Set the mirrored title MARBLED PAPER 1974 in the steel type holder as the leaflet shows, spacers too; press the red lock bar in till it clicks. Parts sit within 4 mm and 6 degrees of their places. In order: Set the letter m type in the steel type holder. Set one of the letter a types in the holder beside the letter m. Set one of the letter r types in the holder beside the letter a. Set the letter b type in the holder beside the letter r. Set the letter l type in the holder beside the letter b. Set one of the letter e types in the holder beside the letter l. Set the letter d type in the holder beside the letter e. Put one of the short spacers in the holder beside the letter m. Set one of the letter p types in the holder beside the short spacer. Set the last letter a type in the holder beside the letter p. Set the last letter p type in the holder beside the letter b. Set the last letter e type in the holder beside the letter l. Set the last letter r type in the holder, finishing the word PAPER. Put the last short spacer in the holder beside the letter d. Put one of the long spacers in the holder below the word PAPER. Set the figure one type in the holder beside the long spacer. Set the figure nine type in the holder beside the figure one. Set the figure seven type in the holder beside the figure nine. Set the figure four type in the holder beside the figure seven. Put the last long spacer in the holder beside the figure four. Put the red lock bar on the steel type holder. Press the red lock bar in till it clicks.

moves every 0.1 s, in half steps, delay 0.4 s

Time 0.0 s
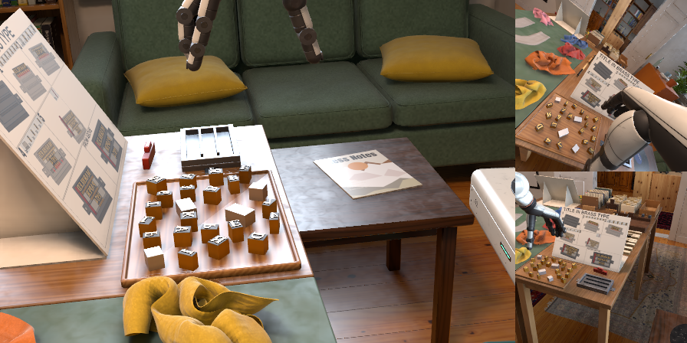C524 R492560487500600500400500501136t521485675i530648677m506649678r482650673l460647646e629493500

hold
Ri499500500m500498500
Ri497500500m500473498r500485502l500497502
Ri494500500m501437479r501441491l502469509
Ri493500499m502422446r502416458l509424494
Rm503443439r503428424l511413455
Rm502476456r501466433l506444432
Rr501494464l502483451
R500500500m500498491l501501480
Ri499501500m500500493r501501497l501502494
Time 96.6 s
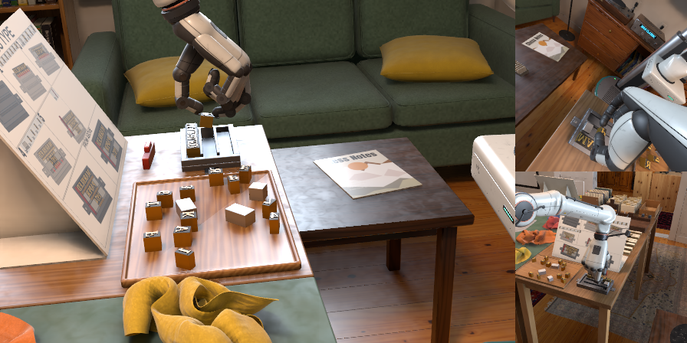C524 R468605552473596498596527511006t525547655i525584657m509564589r486561580l469559572e549504516

R503516504500498498500
R500506500502500491500
R498502500503500483500t500506497i501495497
R496502501504500477500t500505498i501496498
R495502503503500475500t500506497i501495497
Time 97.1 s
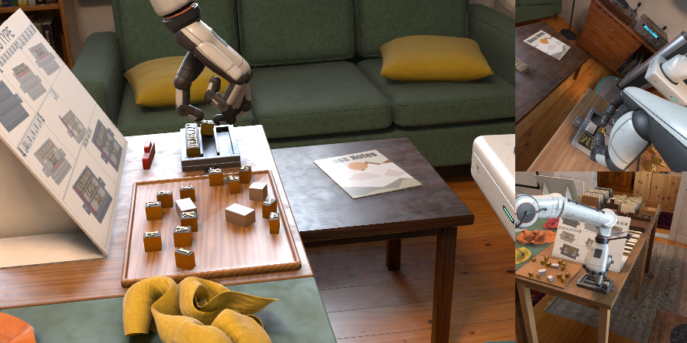C524 R468610553473596497595527512006t525547655i525584657m509564589r486561580l469559572e548505517

R495504503504500479500i501494497
R496506503503500485500t501507497
R499506506502500498500t501508496i501493497
R502506508499500506500t501506497i501495498
R503502505499500506500t500502499i500498499
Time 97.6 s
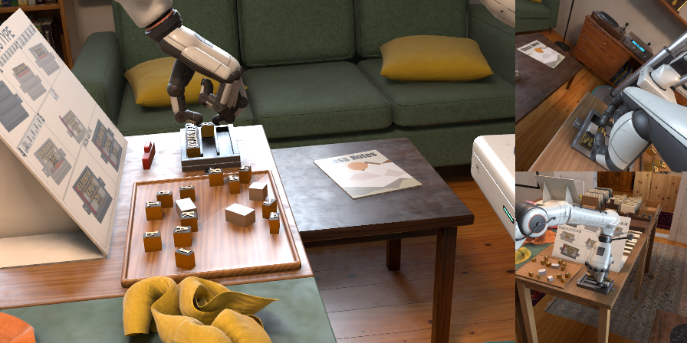C524 R468611553491600499599509513006t524547655i525584657m509564589r486561580l469559572e540516518

Rt500499501i500500499
Rt500498501i500501500
Rt501497501i500502500
Rt501496501i500503500
Rt501496501
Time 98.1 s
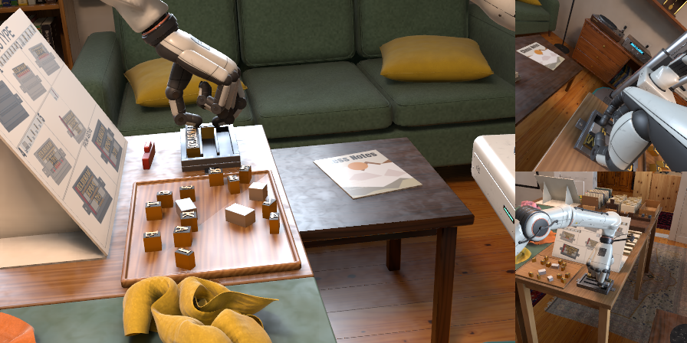C524 R467612555492600499599508513006t524547654i525585657m509564589r486561580l469559572e537520519

Rt500496501
Rt500496501
hold
Rt500496501
hold
Rr501500500l499500500
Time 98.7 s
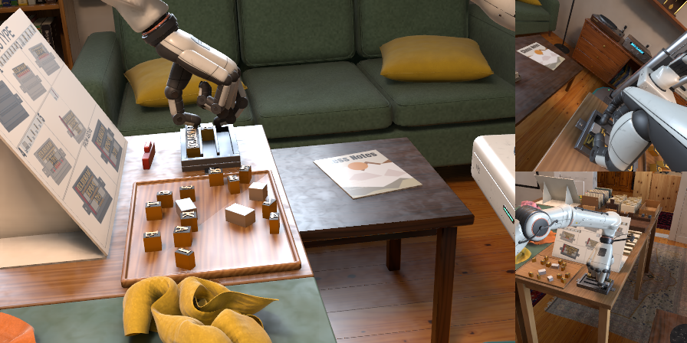C524 R467612555492600500599508513011t524544654i525588656m509564589r486561580l469559572e537520519

R502498498t500498502
R502482489
R502466477r499500500l501500500
R501464455500502498500t500502500i500501500m500499505r499499502l501500502
R502476436499504496500t500503499m500499508r500495505l502496504
R500486418501504496500t500503499m500499508r500497509l501498506
R499492404501504496500t500502499m499500509r500499505l502496505
R500496398499504496500m499499508r500500504l501499507
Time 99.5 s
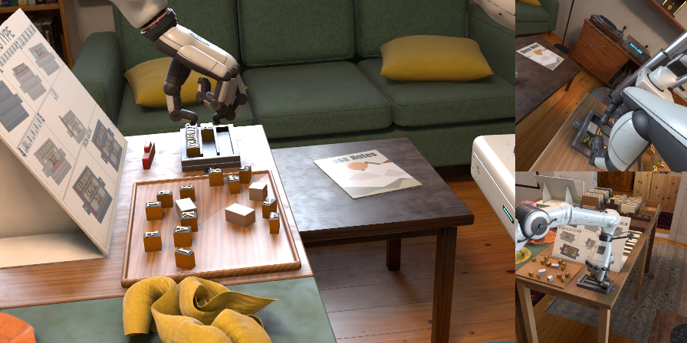C524 R467608552491600499599509513014t524540656i525588656m509564589r487561580l468559572e538518518

R500498400499504496500r500500503
R500498400499504496500l500501504
R501498402497504496500m500500502r499500503l500500502
R501498402r499500503l500500502
R501498402498504498500r500500503
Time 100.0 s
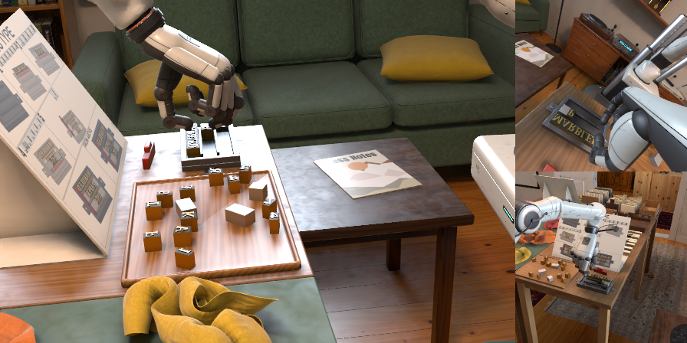C524 R467605530495600500599505510011t524544655i525589657m509562602r486558588l470555580e538516508

R500498400500504498500
R501498404498504498500
R501498402498504498500
R501500404498504498500
R499502404
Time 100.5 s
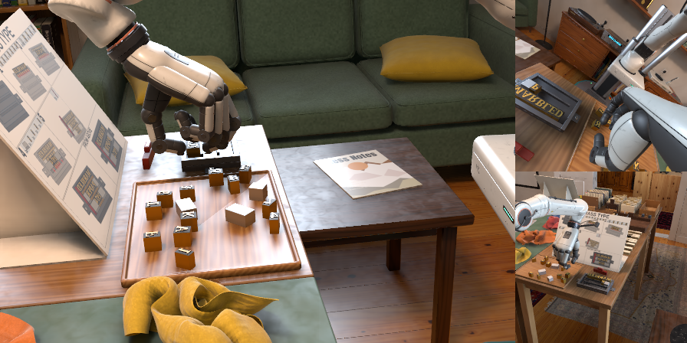C524 R467605502498600500600502506010t525544655i525589657m509562605r486557593l470555585e536518497

R500502406498504500500
R501508414
R502514428498504500500
R499516445
R498514462
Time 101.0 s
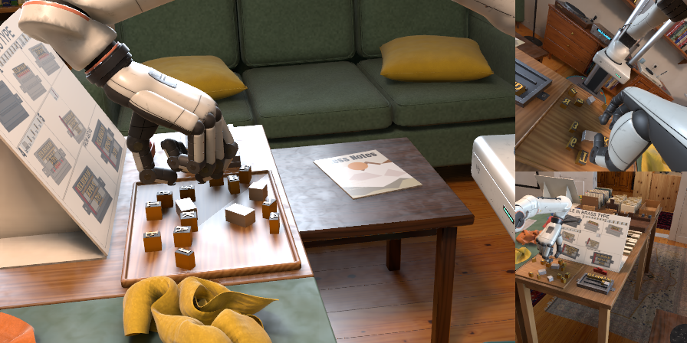C524 R466605475500600501600500503010t525544655i525589657m509562605r486557593l470555585e534524485

R499510476
R500504488
hold
R502498502
hold
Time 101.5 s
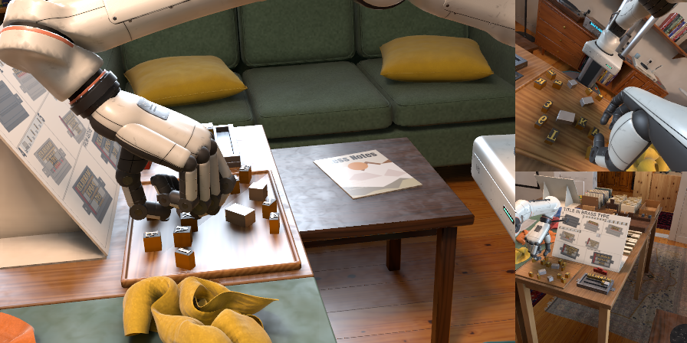C524 R466609456500600501600500500010t524544655i525589657m509562605r486557593l470555585e532532477

hold
hold
hold
hold
R503498504
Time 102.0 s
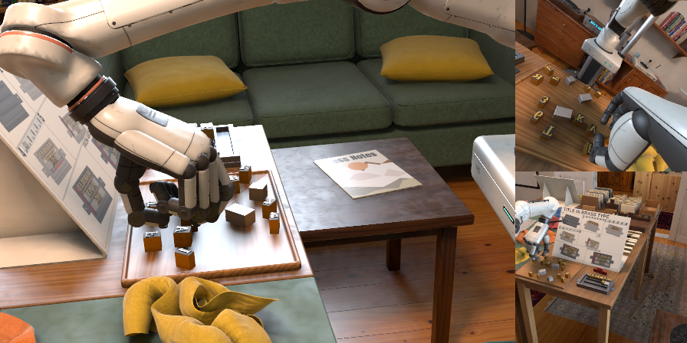C524 R466609454500600500600500500010t524544655i525589657m509562605r486557593l470555585e532533476

hold
R503498504
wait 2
R503502514
R503506526500502500500
R503512526
R504516518
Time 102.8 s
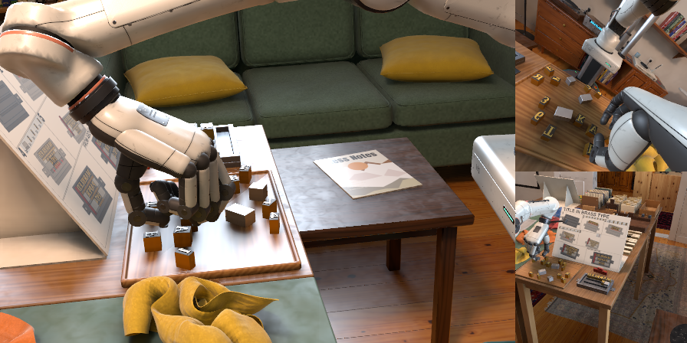C524 R466609455500600500600500500010t524544655i525589657m509562605r486557593l470555585e532532477

R504514507
R503508504t500502500i500497500
Rt500505500i500495500
Ri500495500
Ri500495500
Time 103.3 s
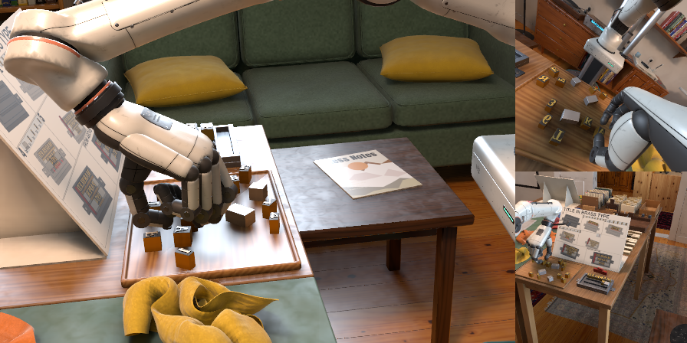C524 R466613459500600500600500499010t524544655i525589657m509562605r486557593l470555585e532531479

Rt500499499i500499499
Rt501502498i501496497m500500498r500500498l500500498
Rt501505497i501494496m500499495r500500496l501501496
Rt501506497i501493497
R502496502t501507498m500500495r500500496l501501496
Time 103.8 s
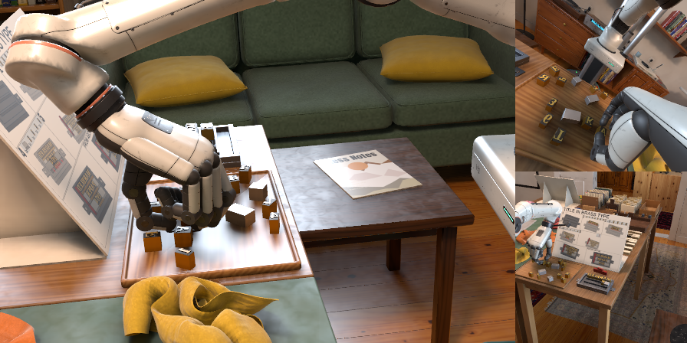C524 R466614459500600500600500499005t524547655i525586657m509562605r486557593l470555585e532531479

R502482502m500500495r500500496l501501496
R502464502r500500496
R502452508500494500500t500508497m500500496r499501496l500501497
R503454516500486502500m500500496r499501496l500501497
R505466524500476502500
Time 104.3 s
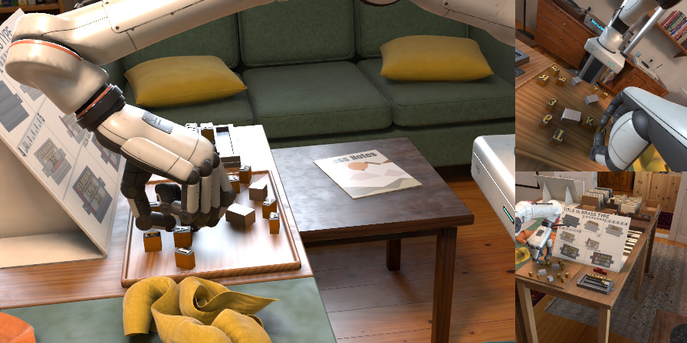C524 R466613459500600500600500499005t525547654i525585656m509561599r486557588l470556580e532531479

R505476534501464504500i501493497m500501496r500501496l500501497
R505488546499454504500
R505492554499448506500
R505496556501444506500m500502498r500502499l500501498
R505498556501442504500
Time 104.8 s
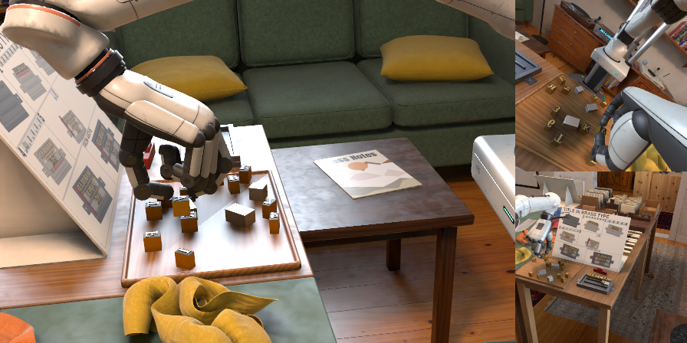C524 R466603463498600499599502513005t524547655i525585656m509561593r486558583l470558575e534526479

R505498556499444504500
R503498556499444504500r499501499
R503498556499444504500
R503498556499444504500
R503498556499444504500
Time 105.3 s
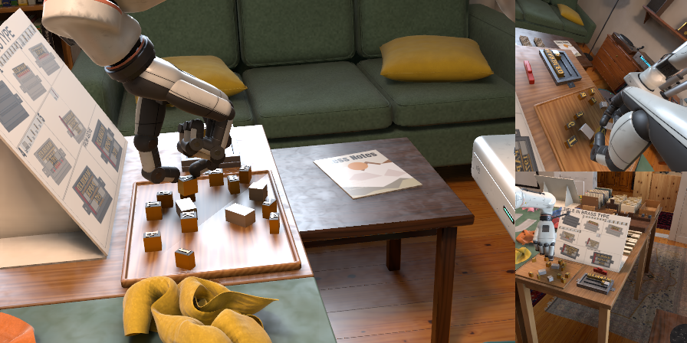C524 R467602477494600495580507560006t524547655i525585656m509564589r486560580l469560572e543511480

R503498555498444502500
R501498557498444502500
R501498555498444502500
R503498555496444503500
R501498555496444503500
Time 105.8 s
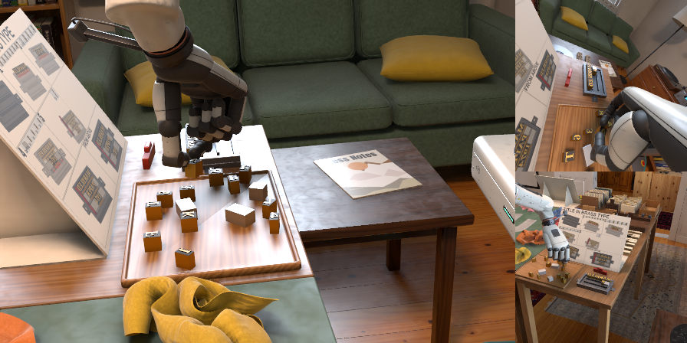C524 R467602492496599488532513594006t524547655i525585656m509564589r485561579l469560572e558495487

R501498555498444502500
R501498555498444500500
R500498553498446500500
R500498553498446502500
R502498553498444502500
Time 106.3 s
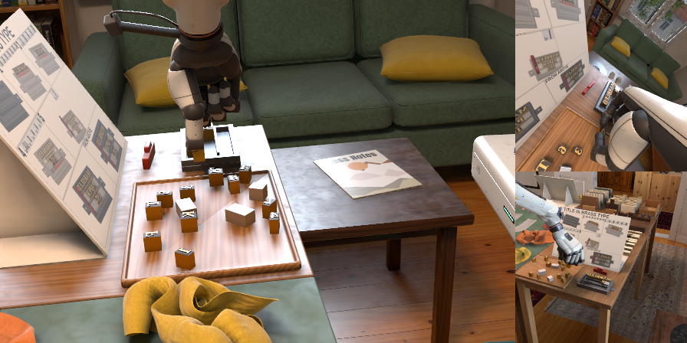C524 R467602505501599484484516597006t524547655i525585656m509564589r485561579l469560572e568488493

R502498553498444500500
R500498551498448500500
R500498549498450502500
R501498545498454502500
R500496543498456502500
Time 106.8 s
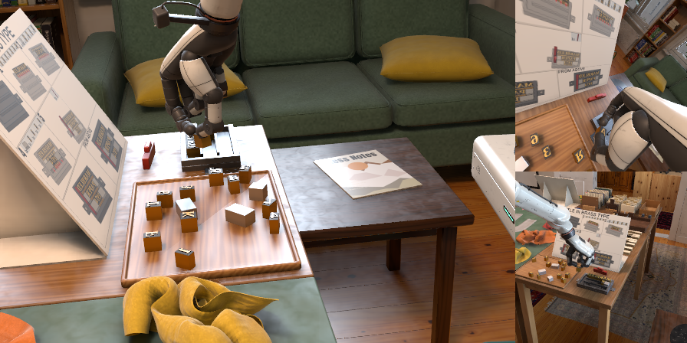C524 R468602520511598485437518575006t524547655i525585656m509564589r485561579l469560572e576483501

R500498541498458502500
R502498540498458500500
R502500538498458500500
R502502538498458502500
R501506536500460502500
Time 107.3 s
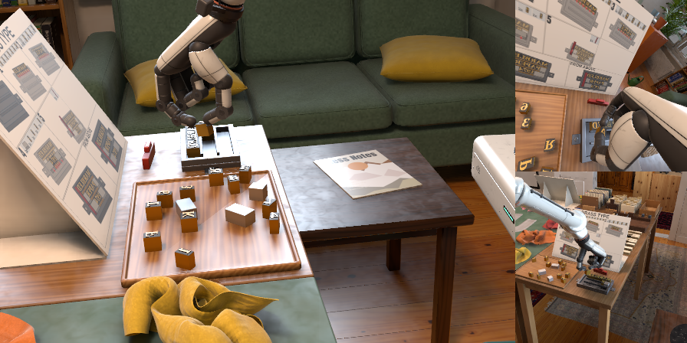C524 R468602532517598491410519539006t524547655i525585656m509564589r485561579l469560572e577483507

R500508533500464500500
R503510526498472500500
R504508518498480500500
R502504512500488500500
hold
